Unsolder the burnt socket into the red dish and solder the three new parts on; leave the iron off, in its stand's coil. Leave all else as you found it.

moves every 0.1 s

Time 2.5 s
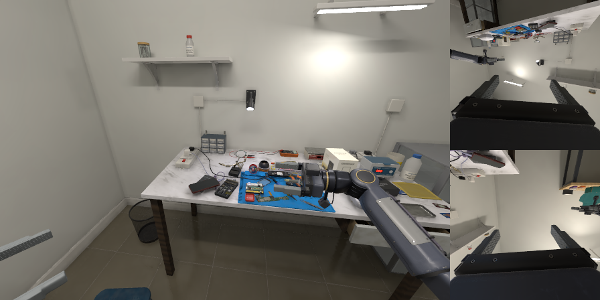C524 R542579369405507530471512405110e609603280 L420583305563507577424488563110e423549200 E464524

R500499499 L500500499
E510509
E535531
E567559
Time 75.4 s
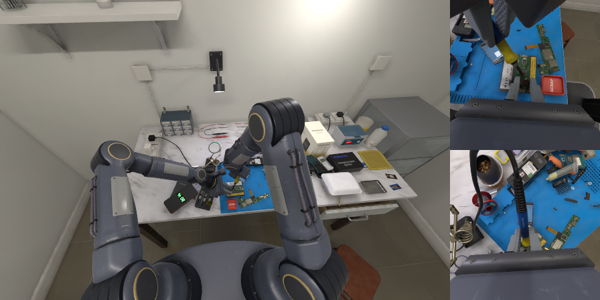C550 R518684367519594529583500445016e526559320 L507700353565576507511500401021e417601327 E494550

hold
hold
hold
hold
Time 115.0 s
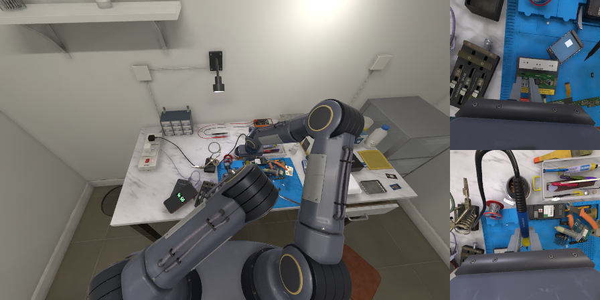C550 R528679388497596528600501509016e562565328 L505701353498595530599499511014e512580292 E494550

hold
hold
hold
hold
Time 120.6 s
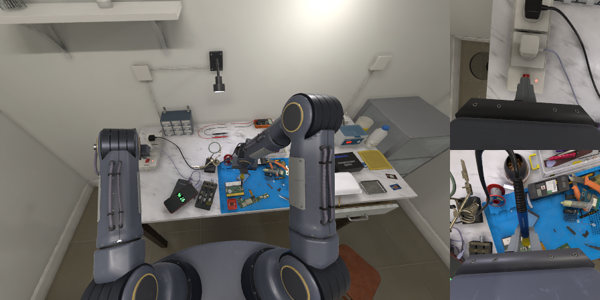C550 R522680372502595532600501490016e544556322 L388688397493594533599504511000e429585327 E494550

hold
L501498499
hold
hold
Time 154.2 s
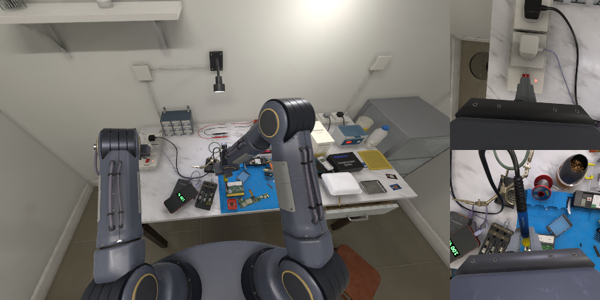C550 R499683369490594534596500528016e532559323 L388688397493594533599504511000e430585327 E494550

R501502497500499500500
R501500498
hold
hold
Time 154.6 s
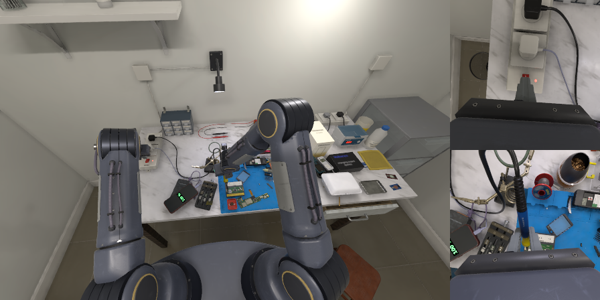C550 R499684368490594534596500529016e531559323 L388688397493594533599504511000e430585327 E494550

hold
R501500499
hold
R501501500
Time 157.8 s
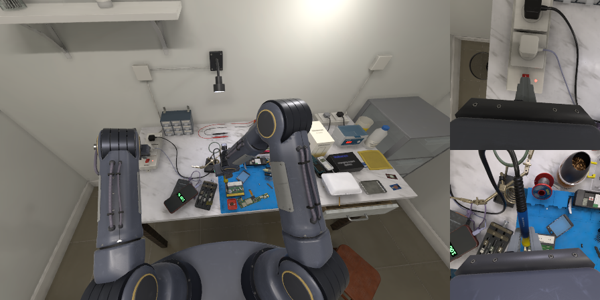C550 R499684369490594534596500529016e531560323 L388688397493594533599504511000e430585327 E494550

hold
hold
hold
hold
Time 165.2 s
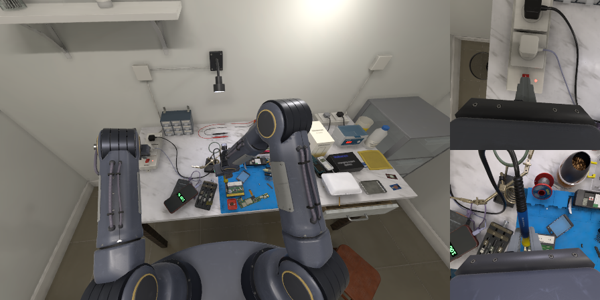C550 R499684369490594534596500529016e531560323 L388688397493594533599504511000e430585327 E494550

hold
hold
hold
hold
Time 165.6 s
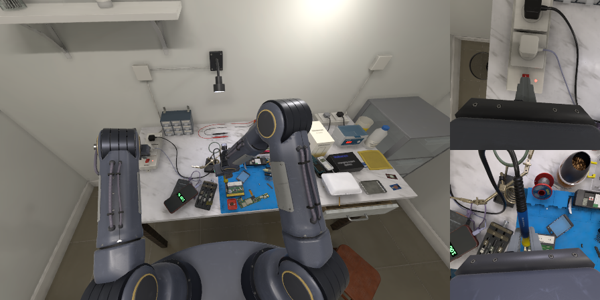C550 R499684369490594534596500529016e531560323 L388688397493594533599504511000e430585327 E494550

hold
hold
hold
hold
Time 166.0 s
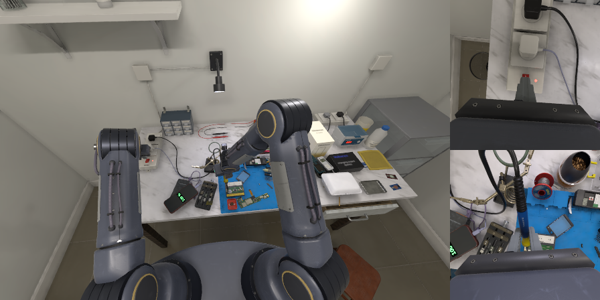C550 R499684369490594534596500529016e531560323 L388688397493594533599504511000e430585327 E494550

hold
hold
hold
hold
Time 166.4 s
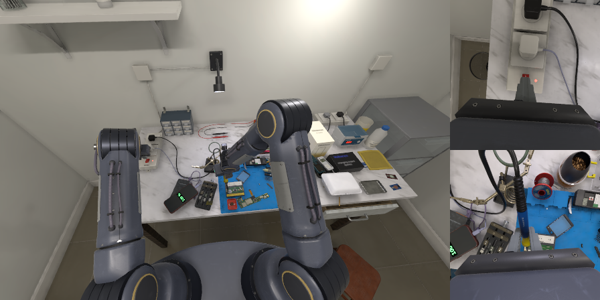C550 R499684369490594534596500529016e531560323 L388688397493594533599504511000e430585327 E494550

hold
hold
hold
hold
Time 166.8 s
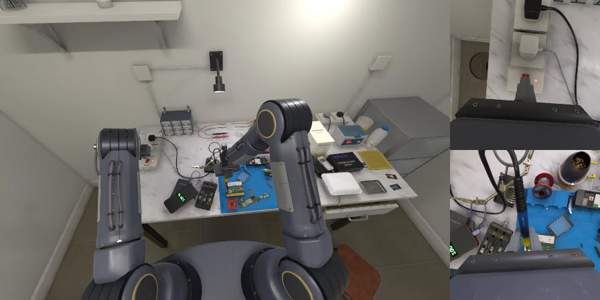C550 R499684369490594534596500529016e531560323 L388688397493594533599504511000e430585327 E494550

hold
hold
hold
hold
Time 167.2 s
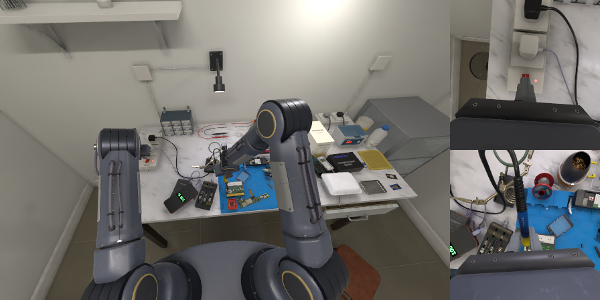C550 R499684369490594534596500529016e531560323 L388688397493594533599504511000e430585327 E494550

hold
hold
hold
hold
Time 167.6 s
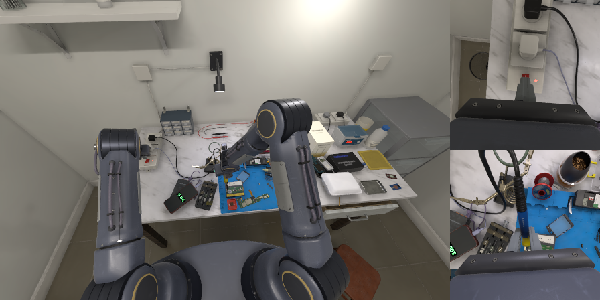C550 R499684369490594534596500529016e531560323 L388688397493594533599504511000e430585327 E494550

hold
hold
hold
hold
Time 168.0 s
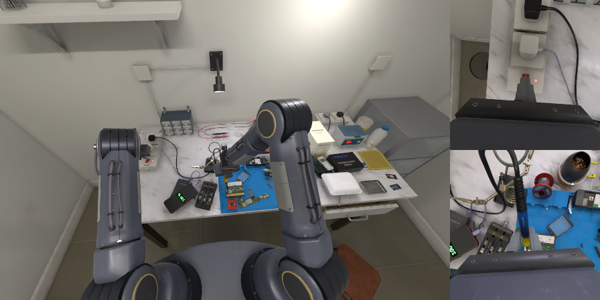C550 R499684369490594534596500529016e531560323 L388688397493594533599504511000e430585327 E494550

hold
hold
hold
hold
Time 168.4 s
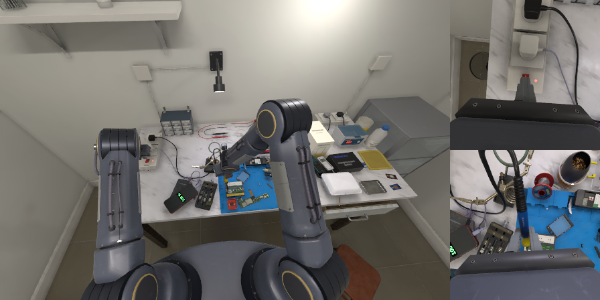C550 R499684369490594534596500529016e531560323 L388688397493594533599504511000e430585327 E494550

hold
hold
hold
hold
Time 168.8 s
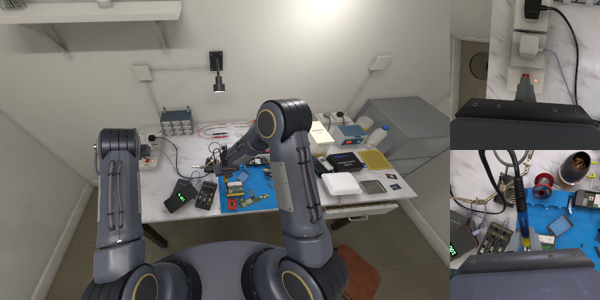C550 R499684369490594534596500529016e531560323 L388688397493594533599504511000e430585327 E494550

hold
hold
hold
hold
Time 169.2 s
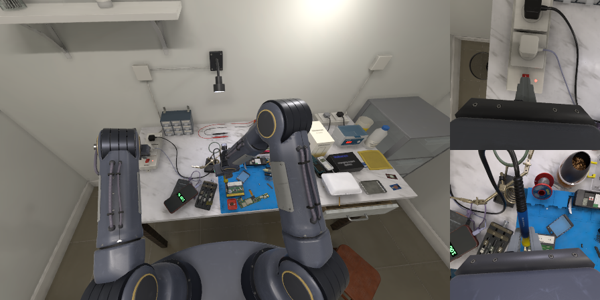C550 R499684369490594534596500529016e531560323 L388688397493594533599504511000e430585327 E494550

hold
hold
hold
hold
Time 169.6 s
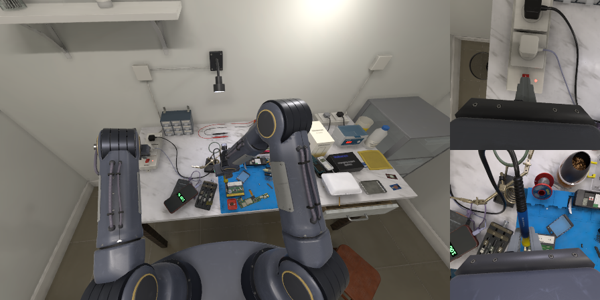C550 R499684369490594534596500529016e531560323 L388688397493594533599504511000e430585327 E494550

hold
hold
hold
hold
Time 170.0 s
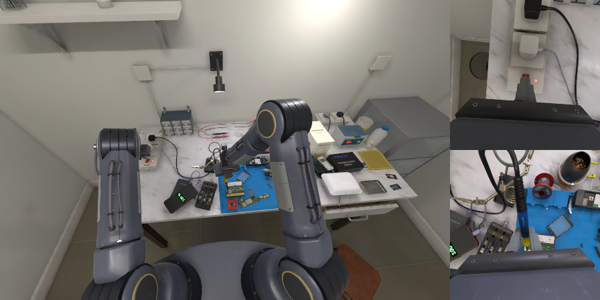C550 R499684369490594534596500529016e531560323 L388688397493594533599504511000e430585327 E494550

R500497501 L501501499
R500494502 L501505499
R499488505 L501510499
R497485507500497500500 L500513499
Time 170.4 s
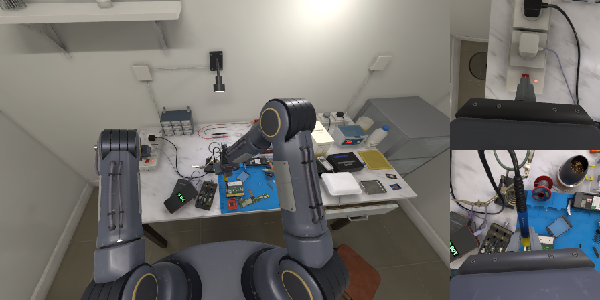C550 R498682370490594534596500529016e534559323 L389690397493594533599504511000e429586327 E494550

R497485506500491500500 L500511499
R496486503500485500500 L501507500
R496487499501479500500 L501505499
R496489498501474501500 L501506499
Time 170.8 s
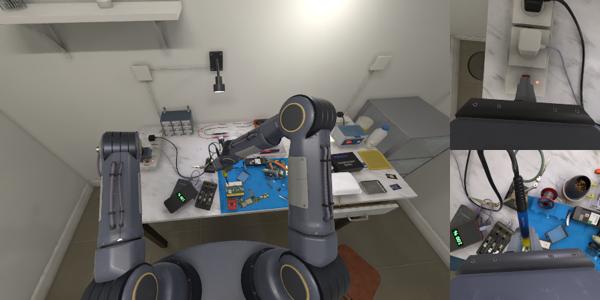C550 R496676372484593531588499548016e545560325 L388694397492594534599504511000e428589328 E494550

R496491497500472501500 L501506499
R496491497500472501500 L501504501
R495491497500473500500
R495491497501473500500 L501503500
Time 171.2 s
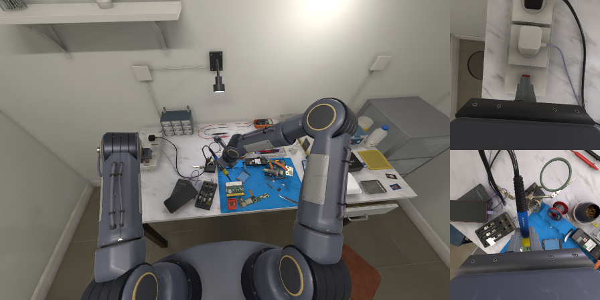C550 R494672371472593522562500579016e561566328 L388695397492594533599504511000e428590329 E494550

R495491496500472501500 L501500500
R496491496500472501500 L501496500
R497492495500472501500 L501487501
R497492495501472500500 L500479499500500500540
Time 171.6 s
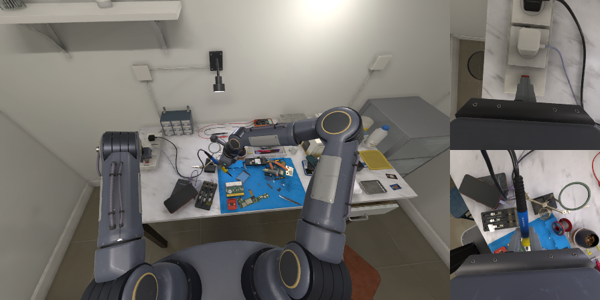C550 R493669370465593511530500595016e572574330 L388694397493594533599504511000e429588328 E494550

R497492495501472500500e511523508 L500474495500500500540
R497492495500473501500 L501475490500500500540
R498494495500473501500 L502478481500500500540
R497494495500472501500 L504479472500500500540
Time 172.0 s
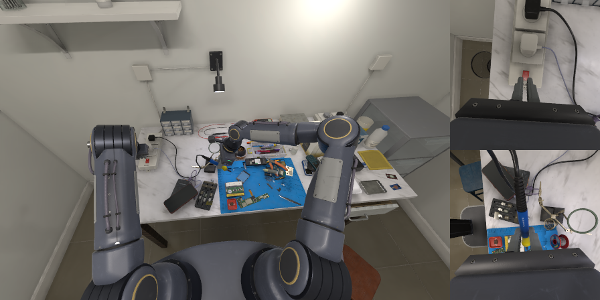C550 R492666368463593494484500599016e576583333 L389683393492594533599504511015e430578324 E494550

R497494495500473500500 L504480466500500500535
R498494495500473500500 L504480465e501469481
R498494495500472501500 L503481464e501471480
R499495496500472501500 L503481465500500500500e500473479
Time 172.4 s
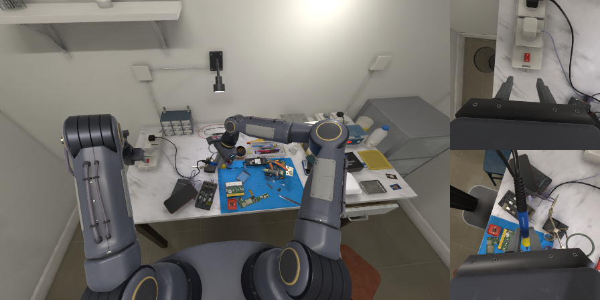C550 R490664366468593480446500584016e573589337 L390675379492594533599504511050e430564315 E494550

R499495496500472501500 L503482466
R499495496499473500500 L504483470
R500496496499473500500 L503488477
R500496496500472501500 L502492485
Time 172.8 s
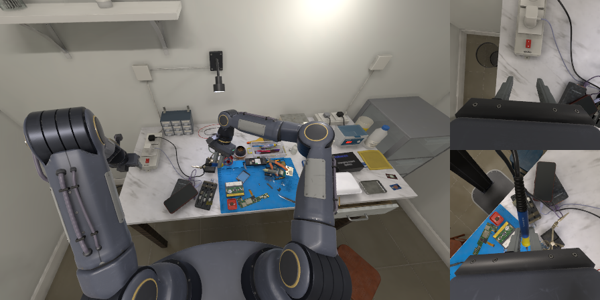C550 R490662365479592468417501556016e566593340 L392668366492594534599504511050e429554306 E494550

R500497497500473501500e482510506 L501496493
R500497497499473500500
R500497497499473500500
R500497497500473500500
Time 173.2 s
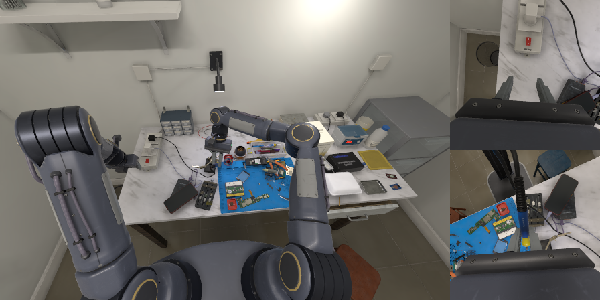C550 R490661364493592461402500518016e558596342 L392667365492594533599504511050e429553305 E494550

R501500500500477500500
R501502502500482500500
R501505504500490500500
R501505504
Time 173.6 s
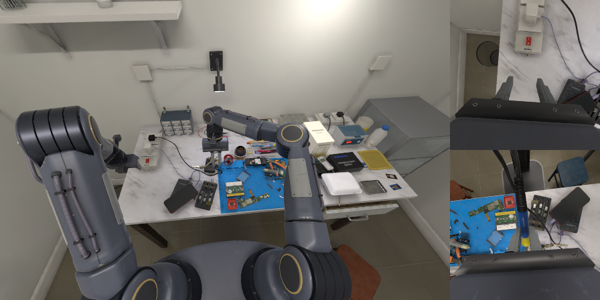C550 R490662365503592460400500492016e551597343 L392667365492594533599504511050e429553305 E494550

R500504502
hold
hold
hold
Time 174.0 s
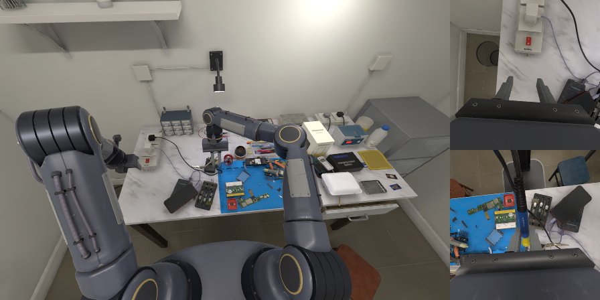C550 R490663366503592460400500492016e551598343 L392667365492594533599504511050e429553305 E494550

hold
R501501501
R500503503
R500506506499499500500
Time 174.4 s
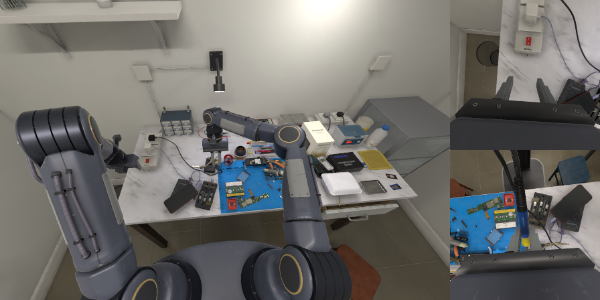C550 R490664367503592460400500492016e550599343 L392667365492594533599504511050e429553305 E494550

R500508508
R499511510499500500500
R500513510
R500514510
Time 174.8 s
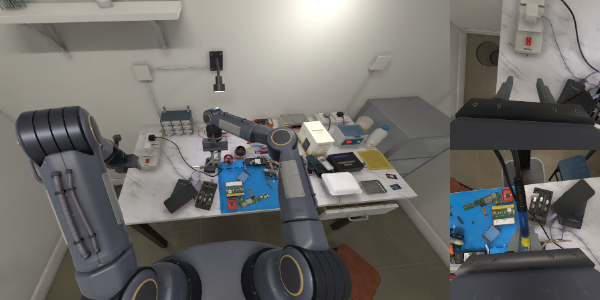C550 R489669371504591459400500491016e546603344 L392667365492594533599504511050e429553305 E494550

R500514511
R500512510
R500511509
R500509507
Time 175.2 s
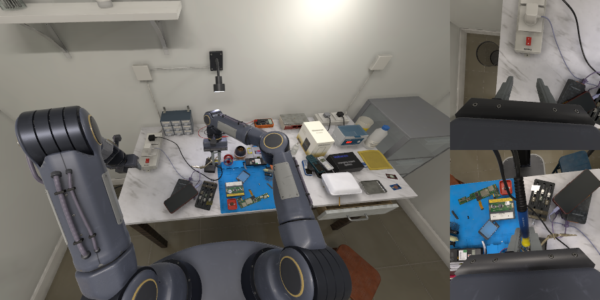C550 R489675376503591459400500491016e541608344 L392667365492594533599504511050e429553305 E494550

R500507505
R500504504
R500502502
hold
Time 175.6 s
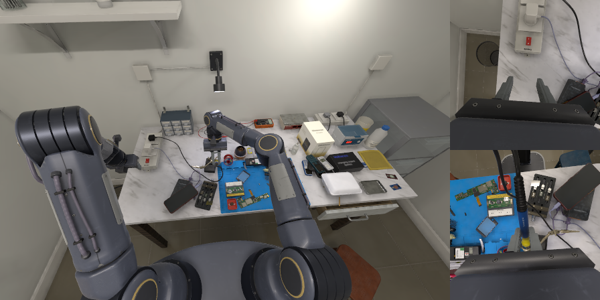C550 R489677378504591459400500491016e538610344 L392667365492594533599504511050e429553305 E494550

hold
R501499499
hold
hold
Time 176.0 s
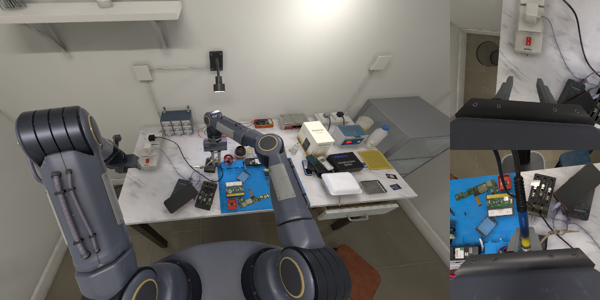C550 R489677378504591459400500491016e538610344 L392667365492594533599504511050e429553305 E494550

R501501500
R500502501
R500503502
R501502502
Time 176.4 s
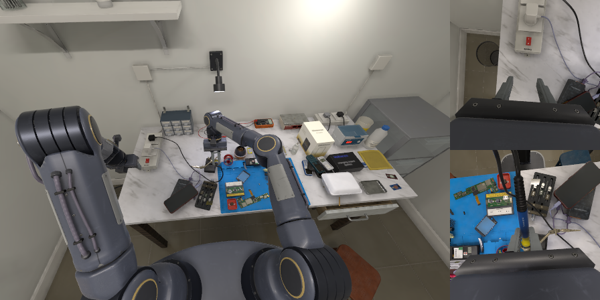C550 R488678379504591459400500491016e536611344 L392667365492594533599504511050e429553305 E494550

R501502502
R501503502
R500503502
R500503501
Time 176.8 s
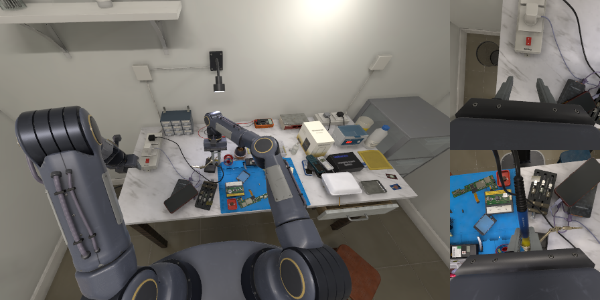C550 R488680380503591459400500491016e534612344 L392667365492594533599504511050e429553305 E494550

R501503502
R501498498
hold
R501498498
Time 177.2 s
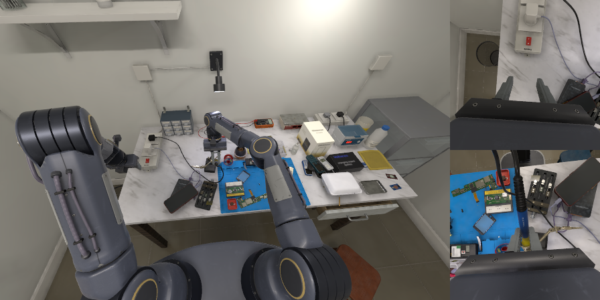C550 R488680381504591459400500491016e534612344 L392667365493594533599504511050e429553305 E494550

hold
hold
hold
R501500499500500500518
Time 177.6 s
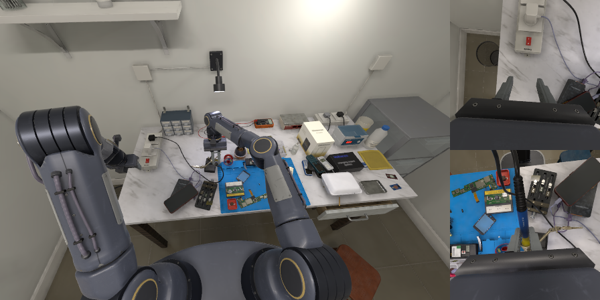C550 R488680381504591459400500491016e534612344 L392667365492594533599504511050e429553305 E494550

hold
R501499498
hold
hold
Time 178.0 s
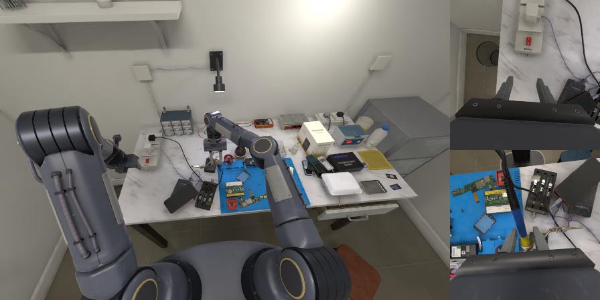C550 R488680380504591459400500491034e534612344 L392667365493594533599504511050e429553305 E494550

hold
R501499499
R501496500
R501493502
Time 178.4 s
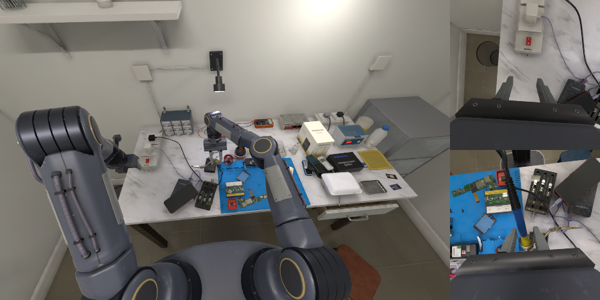C550 R488680381504591459400500491034e534612343 L392667365492594533599504511050e429553305 E494550

R500487504
R501483506
R502480507
R505480505500500501516
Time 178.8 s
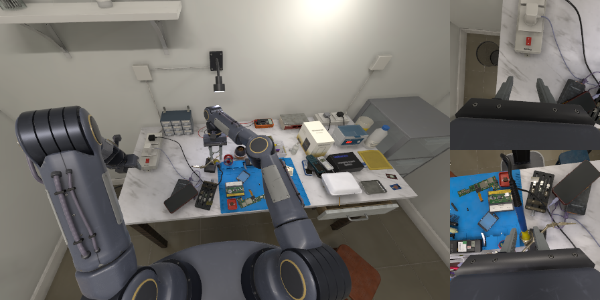C550 R488673384504591459400500491034e530610343 L392667365492594533599504511050e429553305 E494550

R515481500
R526481495
R534482491
R536482490500500500500
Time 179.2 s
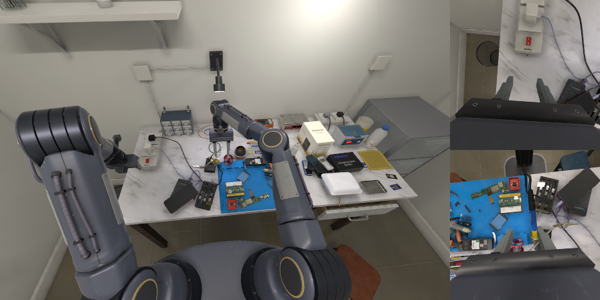C550 R498665383503591459400499491050e543603344 L392667365493594533599504511050e429553305 E494550

R536483490
R536482490e539486495
R534483490e534488494
R532485491e529489493
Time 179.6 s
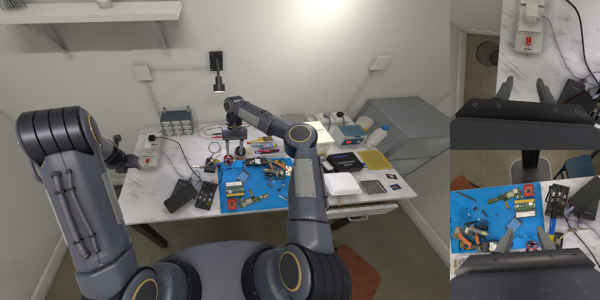C550 R513658379503591459400499491050e560596342 L392667365492594533599504511050e429553305 E494550

R523489493
R513493495
R506496497
hold
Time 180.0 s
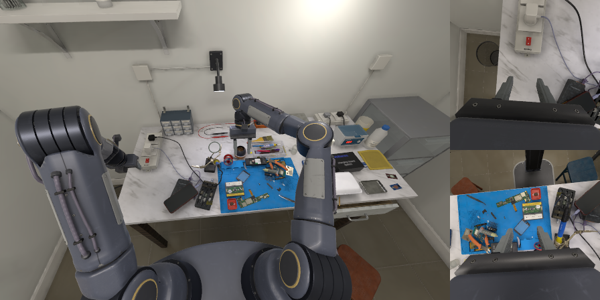C550 R520655377503591459400499492050e566592340 L392667365492594533599504511050e429552305 E494550

hold
hold
hold
hold
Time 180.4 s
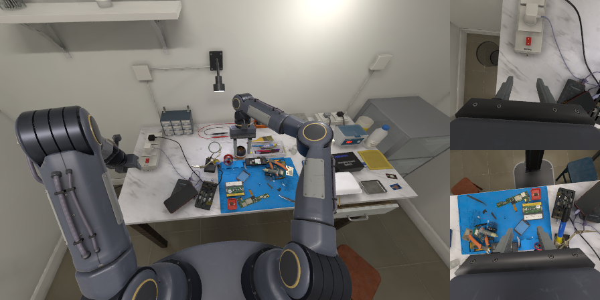C550 R520655377503591459400499491050e566592340 L392667365492594533599504511050e429552305 E494550

R501499499
hold
hold
hold
